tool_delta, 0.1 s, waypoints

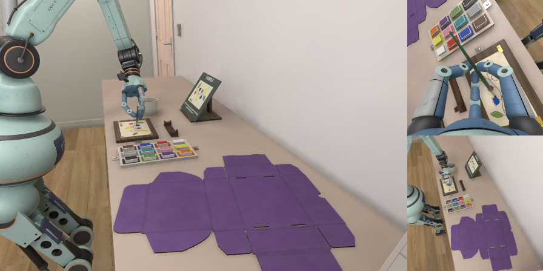R -241 332 1114, 20 74 -64, -65 59 48, 10, tips 0 -13 146, 10 6 145, -11 7 146. Base. Camera 418, 0 35 94, 100 0 0

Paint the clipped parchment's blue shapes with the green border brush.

R500498498500500500490t500501499i496498498m502501499 B500500500
